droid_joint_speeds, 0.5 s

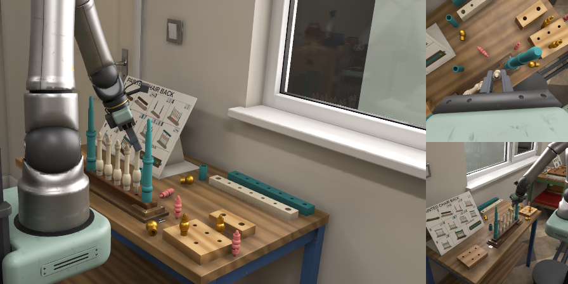R joints -64 12 -26 134 -37 31 100, 388 179 193, 37 -21 -91, -50 -87 0, 17. Torso joints 492. Base. Camera -441 -921 657, 68 66 -31, 71 -70 7

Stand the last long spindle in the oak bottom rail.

[0.01, 0.03, 0.00, 0.01, -0.01, -0.04, 0.02, 1.00, 0.000, 0.000, 0.000, 0.000]
